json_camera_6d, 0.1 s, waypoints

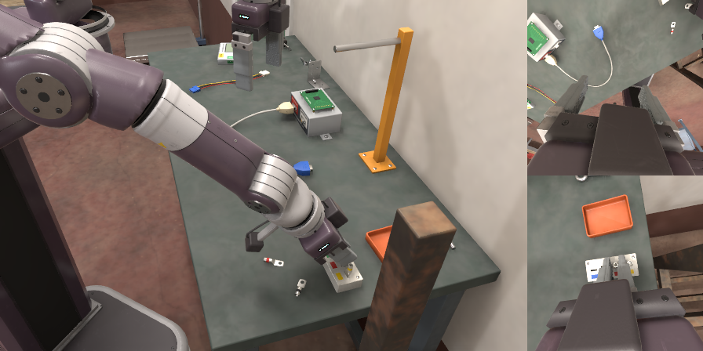R 130 125 722, 56 51 65, 30 61 -73, 14. L -7 -183 767, 0 77 64, -48 56 -68, 94. Camera 606, 0 -77 -64
{"right": {"position": [0.130, 0.125, 0.722], "rotation": [0.774, -0.605, -0.189, 0.297, 0.610, -0.734], "gripper": 0.014}, "left": {"position": [-0.007, -0.183, 0.767], "rotation": [0.878, 0.309, -0.365, -0.478, 0.562, -0.675], "gripper": 0.094}}

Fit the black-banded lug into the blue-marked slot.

{"right": {"position": [0.128, 0.111, 0.708], "rotation": [0.773, -0.606, -0.191, 0.297, 0.611, -0.734], "gripper": 0.014}, "left": {"position": [-0.007, -0.183, 0.767], "rotation": [0.878, 0.308, -0.365, -0.478, 0.562, -0.675], "gripper": 0.094}}
